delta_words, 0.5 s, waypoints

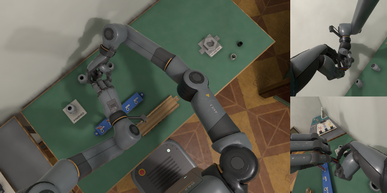R -187 886 211, 19 65 -74, -98 18 -9, 6, tips 17 30 108, 25 58 109, 6 45 63, -14 43 56. L -168 842 182, -50 72 49, 21 65 -73, 32, tips 17 -23 124, 26 -71 125, 6 -71 125, -15 -72 121. Camera 1057, -1 98 18, 100 1 0

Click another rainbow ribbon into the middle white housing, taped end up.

R right 0 close 6t501504498i500495497m500500500r500500500 L left 9 down 16 away 9 cw 3 tipleft 1 close 17t500490499i499510499m500507500r501508500
